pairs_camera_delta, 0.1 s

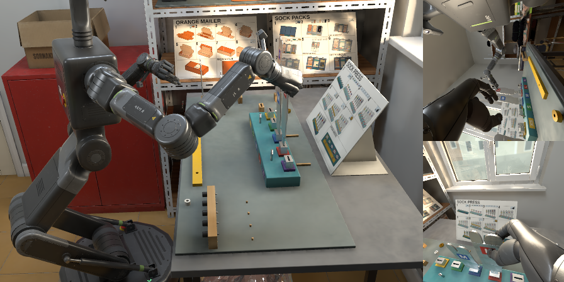R 240 -169 1345, 7 34 94, 100 0 -8, 0, tips 15 39 124, 24 52 126, 7 54 125, -10 42 57, -21 39 53. L -146 -248 1768, 86 48 -15, 15 4 99, 28, tips 15 -25 124, 24 -68 125, 7 -68 125, -10 -41 66, -22 -39 59. Base. Camera 807, -4 -87 -48

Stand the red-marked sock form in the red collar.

R: position x=+0 y=+3 z=+1 rotation rx=+0.0 ry=+0.1 rz=+0.1 thumb thumb_x=+2 thumb_y=+16 thumb_z=-6 index index_x=-2 index_y=-9 index_z=-4 middle middle_x=-1 middle_y=-6 middle_z=-3 ring ring_x=+0 ring_y=+0 ring_z=-1 little little_x=+1 little_y=+0 little_z=+0 | L: position x=+0 y=+0 z=+0 grip=-1 thumb thumb_x=+0 thumb_y=+0 thumb_z=+0 index index_x=+0 index_y=+1 index_z=+0 middle middle_x=+0 middle_y=+0 middle_z=+0 little little_x=+0 little_y=+0 little_z=-1 | base forward=+0 left=+0 turn_left=+0.0
